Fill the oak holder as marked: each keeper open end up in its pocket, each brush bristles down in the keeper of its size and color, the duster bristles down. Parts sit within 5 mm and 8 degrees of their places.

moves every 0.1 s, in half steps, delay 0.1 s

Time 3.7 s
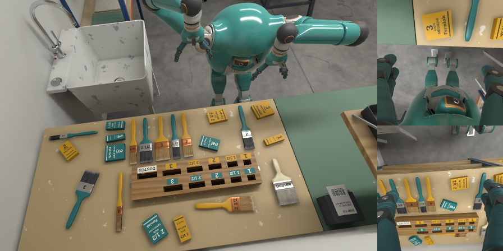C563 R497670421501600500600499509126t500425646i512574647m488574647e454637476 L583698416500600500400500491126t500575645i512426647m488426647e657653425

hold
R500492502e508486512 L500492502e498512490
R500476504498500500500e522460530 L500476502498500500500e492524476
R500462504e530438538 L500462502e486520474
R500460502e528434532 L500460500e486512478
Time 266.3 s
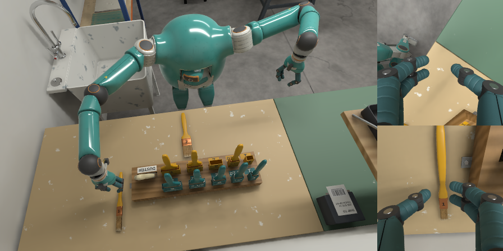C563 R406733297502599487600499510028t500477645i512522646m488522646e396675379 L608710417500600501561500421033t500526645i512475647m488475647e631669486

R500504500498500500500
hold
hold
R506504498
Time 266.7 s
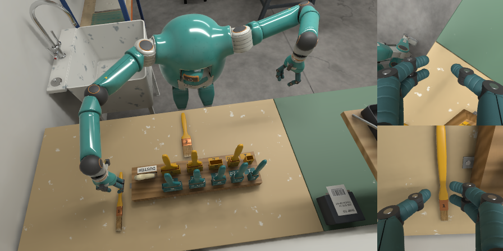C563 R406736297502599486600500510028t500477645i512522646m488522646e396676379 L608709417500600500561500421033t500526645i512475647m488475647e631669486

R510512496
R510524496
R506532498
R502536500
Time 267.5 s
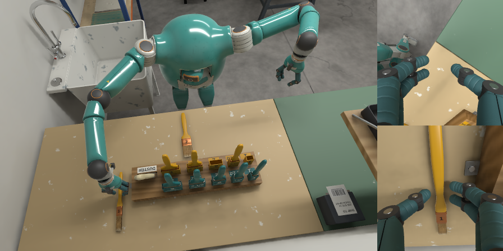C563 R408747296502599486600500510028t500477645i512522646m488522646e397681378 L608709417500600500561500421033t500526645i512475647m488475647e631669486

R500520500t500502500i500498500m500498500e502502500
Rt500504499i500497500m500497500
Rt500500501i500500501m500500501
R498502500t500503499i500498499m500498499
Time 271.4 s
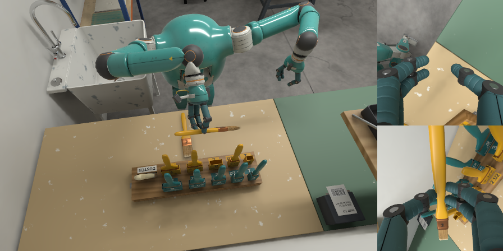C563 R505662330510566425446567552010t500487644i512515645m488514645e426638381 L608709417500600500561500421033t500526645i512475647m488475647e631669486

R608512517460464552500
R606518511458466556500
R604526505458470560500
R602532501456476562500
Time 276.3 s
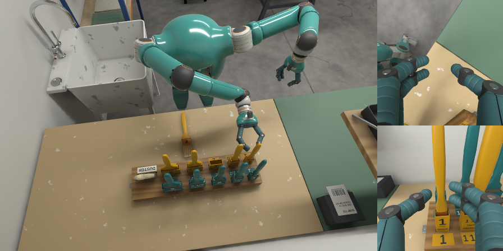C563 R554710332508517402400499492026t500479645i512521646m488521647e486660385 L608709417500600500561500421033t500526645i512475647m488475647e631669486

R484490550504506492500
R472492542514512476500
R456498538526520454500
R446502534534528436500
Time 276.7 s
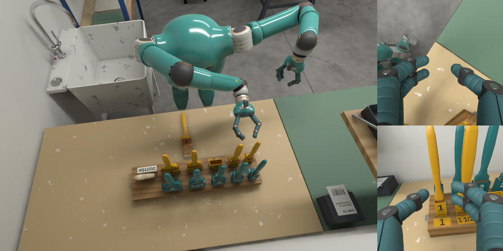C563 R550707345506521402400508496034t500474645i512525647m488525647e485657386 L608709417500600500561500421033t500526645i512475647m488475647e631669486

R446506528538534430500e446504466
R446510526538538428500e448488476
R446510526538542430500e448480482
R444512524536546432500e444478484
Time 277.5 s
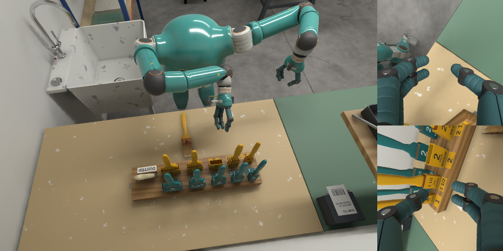C563 R525713358497568427468569565035t500473645i512526647m488525647e459655374 L608709417500600500561500421033t500526645i512475647m488475647e631669486

R434522524534562448500
R432520524534566452500
R430522526534570456500
R432524526536572460500
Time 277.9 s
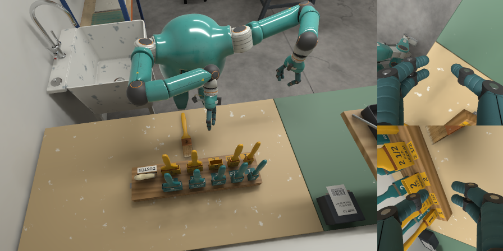C563 R511717364498585447528551581035t500473645i512526647m488525647e442663369 L608709417500600500561500421033t500526645i512475647m488475647e631669486

R434524526536576464500e418532500
R438524526536578472500e422528504
R438526524536580476500e426530510
R440532524534576482500e428528514
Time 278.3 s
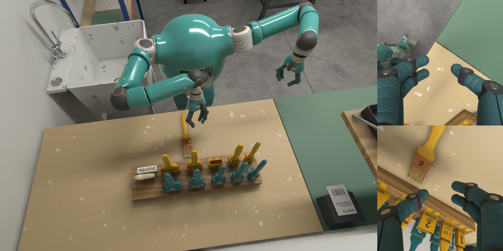C563 R496723371500596472579517559035t500473645i512526647m488525647e424671368 L608709417500600500561500421033t500526645i512475647m488475647e631669486

R442540524530568488500e432530516
R454544522522550494500e448530514
R472546514512526498500e468524510
R486536506504508500500e486516506
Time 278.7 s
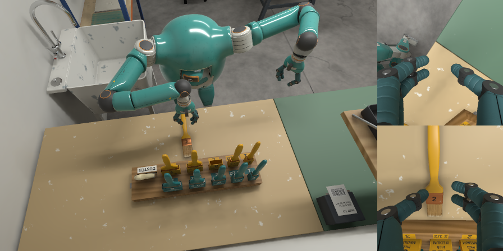C563 R484731377501600493599500515035t500473645i512526647m488525647e410677372 L607709417500600501561500421033t500526645i512475647m488475647e631670486

Re496508502
R500504500
hold
hold
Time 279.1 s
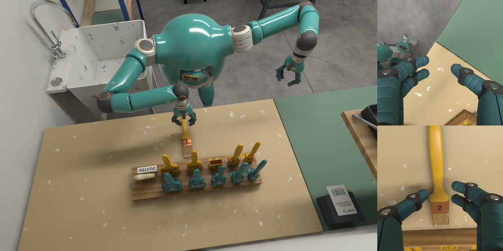C563 R483736377501600495599500512035t500473645i512526647m488525647e408679372 L608710417500600501561500421033t500526645i512475647m488475647e631669486

R498510500
R496524500
R494538500500502500500
R494546500
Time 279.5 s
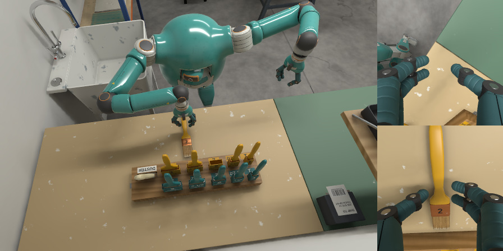C563 R482739377501600495599500512035t500473645i512526647m488525647e408681372 L608709417500600500561500421033t500526645i512475647m488475647e631669486

R496548500
R500542500t500503500i500497500m500497500
R502532500t500504499i500497499m500497499
R500522500t500502500i500498500m500498500
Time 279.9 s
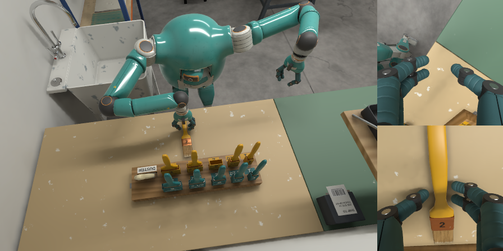C563 R482749378501600495599500511032t500475645i512524647m488524647e407687373 L608709417500600500561500421033t500526645i512475647m488475647e631669486

Rt500504499i500497499m500497499
R498504500t500499500i500501500m500501500
Rt500508498i500494499m500494499
Rt500516495i500488497m500488497
Rt500521491i500483494m500483494
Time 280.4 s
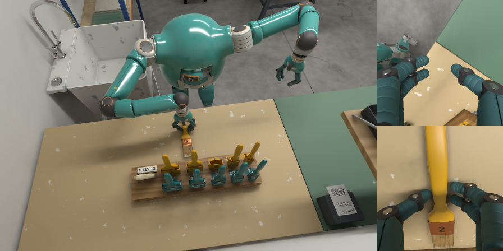C563 R482750378501600495599499511027t500478644i512523646m488522646e407688373 L608709417500600500561500421033t500526645i512475647m488475647e631669486

Rt500517493i500484495m500486495
Rt500517493i500483495m500485495
hold
Rt500518492
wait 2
R502480498498498502500
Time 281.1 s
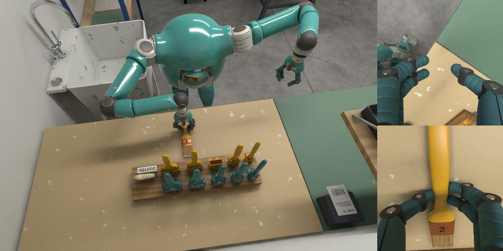C563 R482750378501600495599499511017t500484643i512519645m488517645e407689373 L608709417500600500561500421033t500526645i512475647m488475647e631669486

R506454492496494502500
R520428482488478502500
R530414472478458506500
R534418466468440512500
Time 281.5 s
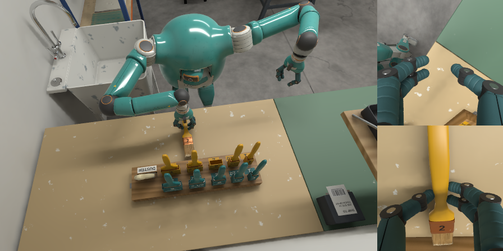C563 R484742375501600491598501518017t500484643i512519645m488517646e409683372 L607709417500600500561500421033t500526645i512475647m488475647e631669486

R536426462460428520500
R536434460454426528500
R536436458454426534500e552440496
R534440458456430542500
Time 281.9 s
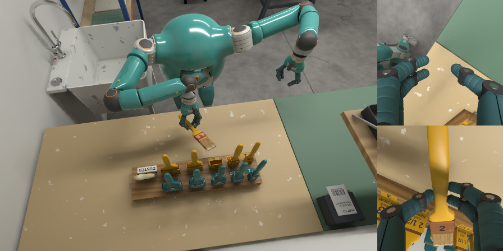C563 R491725367498593464576525560017t500484643i512519645m488517646e420672369 L608709417500600500561500421033t500526645i512475647m488475647e631669486

R534440456456434548500e554430508
R534440454458438554500e554420516
R532442452460442558500e550432518
R530448454464444562500e546450518
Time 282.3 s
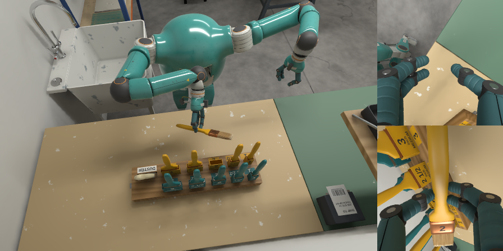C563 R498711356495575434524565572017t500484643i512519645m488517646e432656371 L608709417500600500561500421033t500526645i512475647m488475647e631669486

R530444454466448566500e540450520
R528446456466452570500e540454522
R528450456464454572500e534458522
R528452456464456576500e536458526
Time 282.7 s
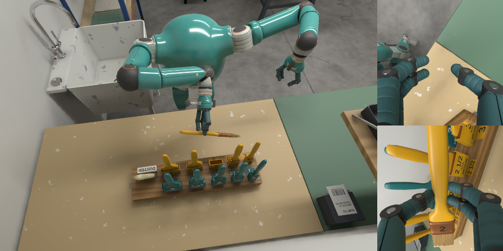C563 R505699345493552415462577551017t500484643i512518645m488517646e441646375 L608709417500600501561500421033t500526645i512475647m488475647e631669486

R526454458464462580500
R524456458464466582500e530472520
R524458458464470582500e526478518
R524460458466474578500e526474522
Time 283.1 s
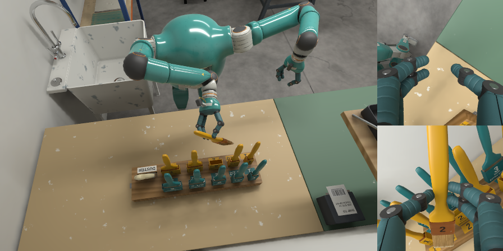C563 R511689335497525403413548514017t500484643i512519646m488517646e448638380 L608709417500600500561500421033t500526645i512475647m488475647e631669486

R526468458472478568500
R522484462482484546500
R514506468494488522500
R508510482498494508500
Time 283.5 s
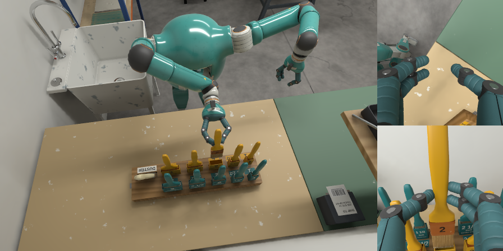C563 R516682327506506400400504494017t500484643i512519646m488517646e453633384 L608709417500600500561500421033t500526645i512475647m488475647e631669486

R502504494500498502500
hold
hold
hold
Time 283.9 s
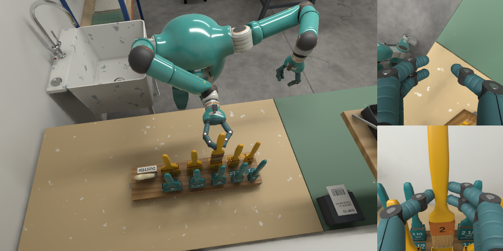C563 R517683324509505401400498490017t500484643i512519646m488517646e453634384 L608709417500600500561500421033t500526645i512475647m488475647e631669486

hold
R500506500502502498500
R500514498504504496500
R502518498502504498500
R502520500
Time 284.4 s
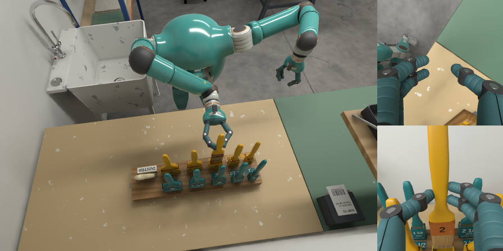C563 R517684324509506401400499491017t500484643i512519646m488517646e453635383 L608709417500600500561500421033t500526645i512475647m488475647e631669486

R500522500
R500524500
R500532500
R500542500
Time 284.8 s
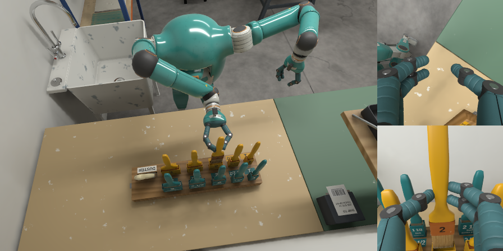C563 R517689323507506400400499493017t500484643i512519646m488517646e456638382 L608709417500600500561500421033t500526645i512475647m488475647e631669486

R500546500
R502546500
R500544500
R500538500
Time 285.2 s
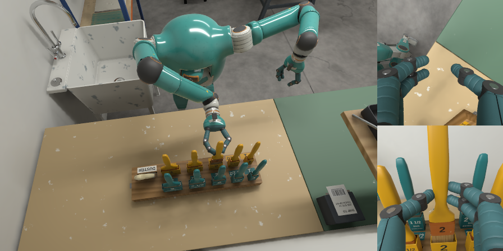C563 R518699323507506400400499493017t500484643i512519646m488517646e459644379 L608709417500600500561500421033t500526645i512475647m488475647e631669486

R502534502
R500532500
R500528500
R500524500
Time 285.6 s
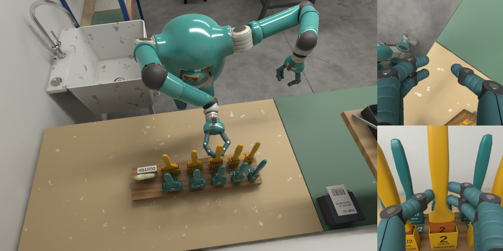C563 R518706323507506400400499493017t500484643i512519646m488517646e461649377 L608709417500600500561500421033t500526645i512475647m488475647e631669486

R500518500
R500514500
hold
hold
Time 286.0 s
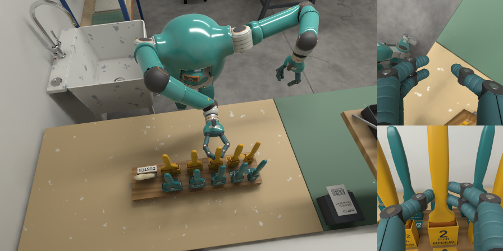C563 R518711323507506400400499493017t500484643i512519646m488517646e463653376 L608709417500600500561500421033t500526645i512475647m488475647e631669486

Rt500517492i500483493
hold
R502502500
hold
hold
R500502502
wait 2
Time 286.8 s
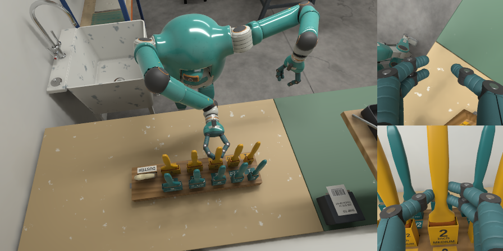C563 R518711324507506400400499493017t500484643i512518645m488517646e463653376 L608709417500600500561500421033t500526645i512475647m488475647e631669486

Rt500509497i500491497m500493497
Rt500501500i500499500m500499500
Rt500499500i500501500m500501500
Rt500497500i500502500m500502500
Rt500497500i500503500m500503500
Rt500497500i500503500m500503500
hold
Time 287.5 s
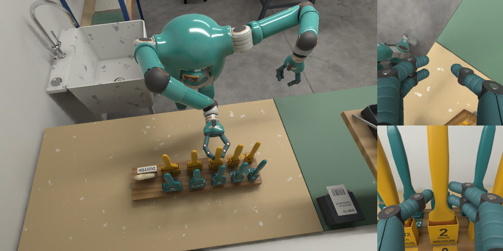C563 R518711324507506400400499493023t500480644i512521646m488519646e463653376 L608709417500600500561500421033t500526645i512475647m488475647e631669486

Rt500498500m500503500
Rt500497501i500501500m500503500
Rt500496501m500503500
R500498508i500501500
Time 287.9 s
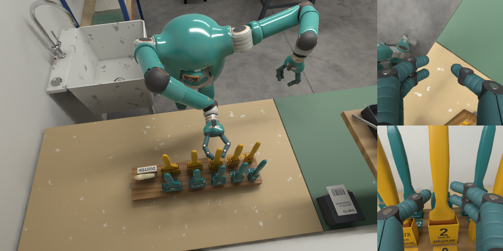C563 R518711324507506400400499493028t500478644i512523646m488522646e463653376 L608709417500600500561500421033t500526645i512475647m488475647e631669486

R498494524
R496492542i500501501
R492488556
R494484558502498500500t500490500i500509500m500509500
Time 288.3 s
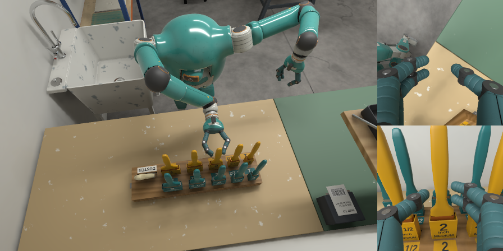C563 R517710329507506400400499493033t500475645i512524646m488525646e464651377 L608709417500600500561500421033t500526645i512475647m488475647e631669486

R496478546504496500500t500486501i500513500m500513501
R496468544504494500500
R494450554502494500500t500494500m500507500
R492442564
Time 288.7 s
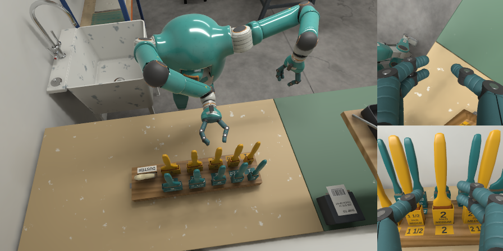C563 R516705340511508401401499489055t500463646i512535647m488535647e463646379 L608709417500600500561500421033t500526645i512475647m488475647e631669486

R492446568498504500500
R492456560498508500500
R496468546498508500500
R498482528
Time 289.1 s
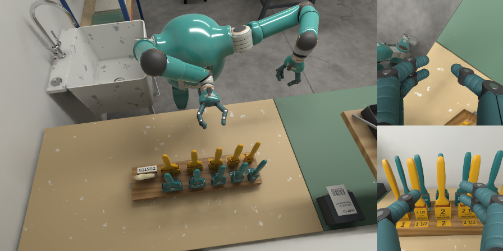C563 R515694354509508401400499490060t500461645i512538647m488538647e463638384 L608709417500600500561500421033t500526645i512475647m488475647e631669486

R498494510498502500500
hold
R500500498
R502500500
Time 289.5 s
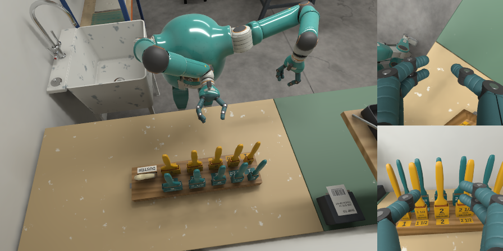C563 R514691357507507400400499493060t500461645i512538647m488538647e464636385 L608709417500600500561500421033t500526645i512475647m488475647e631669486

hold
hold
hold
hold
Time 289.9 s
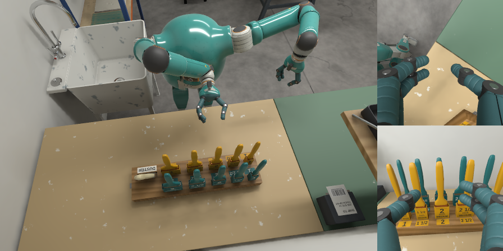C563 R514691357507507400400499493060t500461645i512538647m488538647e464636385 L608709417500600500561500421033t500526645i512475647m488475647e631669486

hold
hold
hold
hold
